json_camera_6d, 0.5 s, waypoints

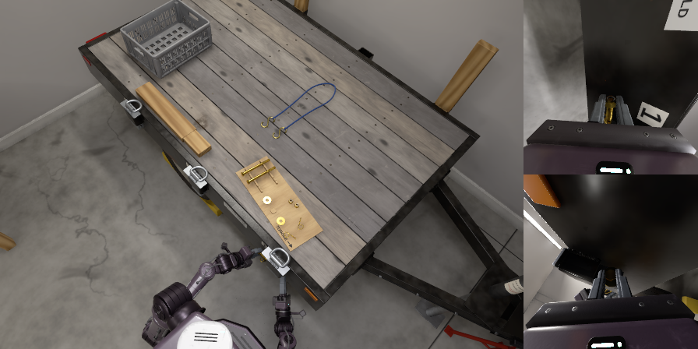R 94 467 1591, 0 -98 21, 26 20 94, 18. L -16 358 1639, 68 -9 72, 45 -73 -52, 18. Base. Camera 2246, 4 -48 -88
{"right": {"position": [0.094, 0.467, 1.591], "rotation": [0.965, -0.056, -0.257, 0.263, 0.200, 0.944], "gripper": 0.018}, "left": {"position": [-0.016, 0.358, 1.639], "rotation": [-0.571, -0.681, 0.458, 0.453, -0.727, -0.517], "gripper": 0.018}, "base": [0.000, 0.000, 0.000]}

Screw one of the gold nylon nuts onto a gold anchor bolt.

{"right": {"position": [0.093, 0.466, 1.588], "rotation": [0.999, 0.026, -0.022, 0.008, 0.440, 0.898], "gripper": 0.000}, "left": {"position": [-0.016, 0.359, 1.641], "rotation": [-0.544, -0.739, 0.397, 0.122, -0.537, -0.835], "gripper": 0.000}, "base": [0.000, 0.000, 0.000]}
